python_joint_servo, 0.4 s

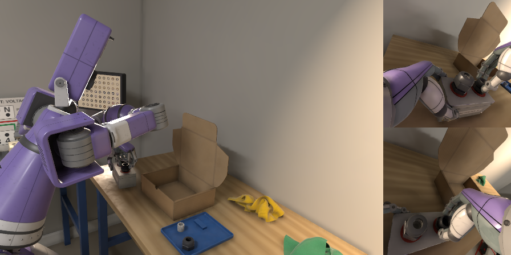R joints 126 -9 -101 109 -96 112 -15, 347 81 96, 0 0 -100, 67 -74 0, 35, tips 16 22 124, 24 71 125, 6 72 125, -10 40 66. L joints 2 64 2 123 111 -35 6, 365 168 46, -17 -82 -54, -98 21 0, 70, tips 15 -5 125, 24 -90 126, 6 -90 125, -10 -42 56. Torso joints 410. Base. Camera -155 -968 626, 61 74 -29, 78 -62 6
right.servo_j([2.197, -0.164, -1.759, 1.908, -1.670, 1.950, -0.265])
right.gripper.move(0.035)
right.move_thumb(0.016, 0.022, 0.124)
right.move_index(0.024, 0.071, 0.125)
right.move_middle(0.006, 0.072, 0.125)
right.move_ring(-0.010, 0.040, 0.066)
left.servo_j([0.038, 1.121, 0.042, 2.154, 1.933, -0.612, 0.096])
left.gripper.move(0.070)
left.move_thumb(0.015, -0.005, 0.125)
left.move_index(0.024, -0.090, 0.126)
left.move_middle(0.006, -0.090, 0.125)
left.move_ring(-0.010, -0.042, 0.056)
torso.move(0.410)
base.move(0.000, 0.000, 0.000)

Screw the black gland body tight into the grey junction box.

right.servo_j([2.243, 0.062, -1.804, 2.265, -2.106, 1.645, -0.964])
right.gripper.move(0.025)
right.move_thumb(0.015, 0.022, 0.124)
right.move_index(0.023, 0.062, 0.125)
right.move_middle(0.007, 0.065, 0.125)
left.servo_j([0.038, 1.123, 0.042, 2.155, 1.932, -0.610, 0.100])
left.gripper.move(0.056)
left.move_thumb(0.017, -0.036, 0.121)
left.move_index(0.023, -0.074, 0.125)
left.move_middle(0.006, -0.073, 0.123)
left.move_ring(-0.010, -0.041, 0.057)
